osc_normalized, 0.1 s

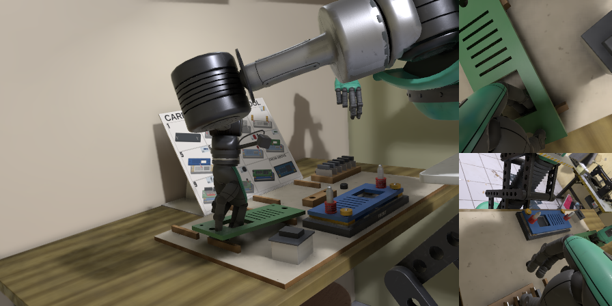R 502 -412 1011, 0 -1 -100, -65 76 0, 30, tips 15 25 124, 24 69 125, 6 69 125, -10 41 66, -21 39 60. L 442 241 854, -10 72 -69, -9 69 72, 14, tips 16 -40 120, 23 -70 124, 6 -68 124, -9 -41 57, -21 -40 52. Base. Camera -220 815 1178, 72 -67 -18, -69 -72 -9

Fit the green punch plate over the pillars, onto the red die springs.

[0.000, 0.000, 0.000, 0.000, 0.000, 0.000, 0.38, 0.000, 0.000, 0.000, 0.000, 0.000, 0.000, 0.000, 0.000, 0.000, 0.000, 0.000, 0.000, 0.000, 0.000, 0.000, 0.003, -0.005, -0.006, 0.000, 0.000, 0.000, 1.00, 0.000, -0.011, 0.001, 0.000, 0.000, 0.000, 0.000, 0.000, 0.000, 0.000, 0.000, 0.000, 0.000, 0.000, 0.000, 0.000, 0.000, 0.000]
